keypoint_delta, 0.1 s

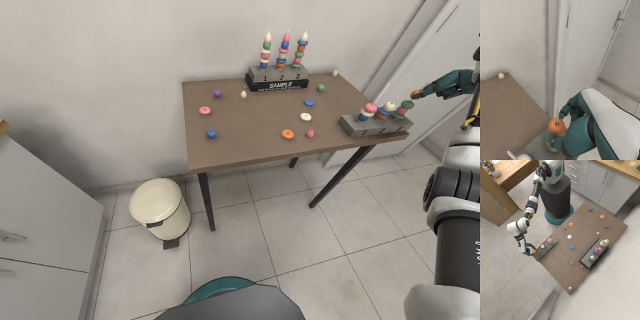R 596 275 513, -34 86 38, 74 0 67, 14, tips 16 27 124, 15 68 125, 7 45 62, -11 43 56, -22 42 51. Base. Head -14 37. Camera 409, 5 79 61, 100 -6 0

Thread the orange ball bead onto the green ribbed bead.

R500511500509501510488501491t501510498i501490498m500499501r500500500l501500500 B500500500
